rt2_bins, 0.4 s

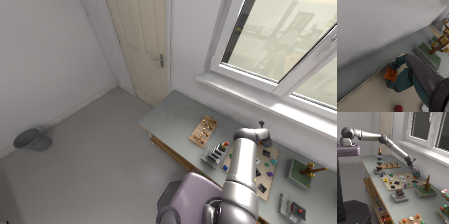R 757 -187 28, 16 7 -98, 37 -93 -1, 35, tips 15 23 124, 23 72 125, 7 72 125, -10 40 61, -21 40 55. Base. Camera 3 199 932, 47 37 -80, 61 -79 0

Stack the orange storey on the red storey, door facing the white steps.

0 128 128 150 128 128 128 202 128 128 128 128 128 128 128 128 128 128 128 127 128 129 127 128 128 128
